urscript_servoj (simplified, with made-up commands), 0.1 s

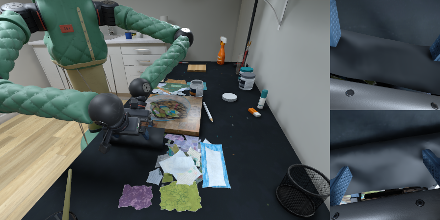R joints 69 17 -75 65 -83 91 -96, 875 26 811, -38 32 -87, -64 -77 0, 108. L joints 71 37 -93 98 -127 41 -150, 863 34 777, 47 -44 -76, -69 -73 0, 110. Torso joints 656. Camera 1334 -79 1201, -74 41 -53, 52 86 -5
right: servoj([1.2028, 0.3015, -1.3051, 1.1284, -1.4410, 1.5926, -1.6689])
right: rq_move(4)
left: servoj([1.2388, 0.6503, -1.6169, 1.7029, -2.2162, 0.7120, -2.6235])
left: rq_move(0)
set_torso([0.656])

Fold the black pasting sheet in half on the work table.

right: servoj([1.2021, 0.3032, -1.3052, 1.1307, -1.4411, 1.5924, -1.6680])
left: servoj([1.2405, 0.6602, -1.6180, 1.7150, -2.2126, 0.7170, -2.6231])
